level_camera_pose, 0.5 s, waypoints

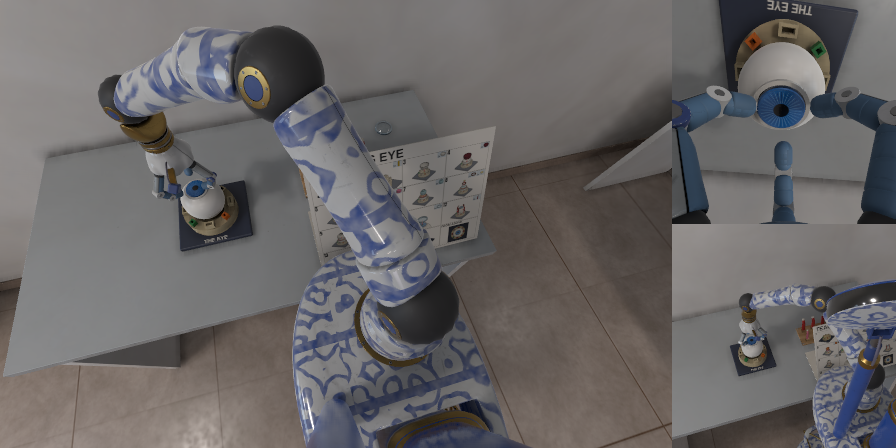R -339 613 402, 0 100 0, -99 0 15, 51, tips 0 -34 134, 29 16 134, -29 16 134. Base. Head -15 64. Camera 762, 0 90 44, 100 0 0
R415653350500600500401500515051t500500500i500500500m500500500 B500500500 E500500

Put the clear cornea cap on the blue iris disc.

R433648366t500501500
